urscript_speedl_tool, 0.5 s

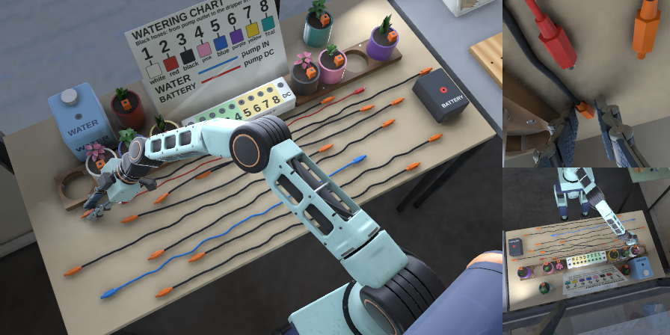R -436 1177 391, -66 71 -27, 38 0 -93, 24. Base. Camera 1200, -1 92 40, 100 1 0

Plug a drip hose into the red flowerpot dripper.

speedl(in_tool([-0.001, 0.001, 0.000, 0.01, 0.00, 0.01]), a=5)
rq_move(255)
set_base([0.000, 0.000, 0.000])
